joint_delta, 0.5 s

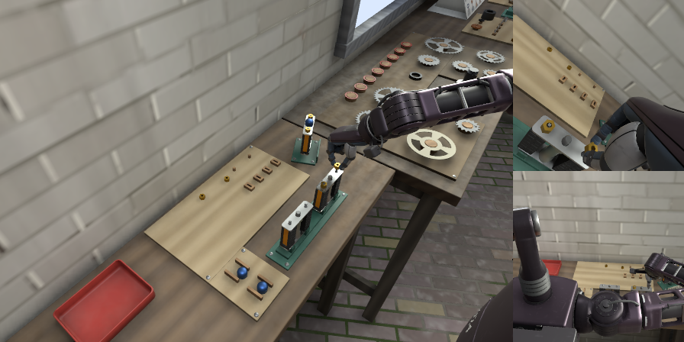R joints 111 82 -122 127 53 -58 62, 437 -299 985, 0 0 -100, 100 -8 0, 3, tips 13 29 105, 13 50 106, 6 38 52, -9 36 47, -18 35 42. Torso joints 694. Base. Camera 223 276 1536, 44 -56 -70, -79 -62 1

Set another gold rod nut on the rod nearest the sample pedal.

R480501493501465516520498t501511497i502490496m500500500r500500500l500500500 B500500500
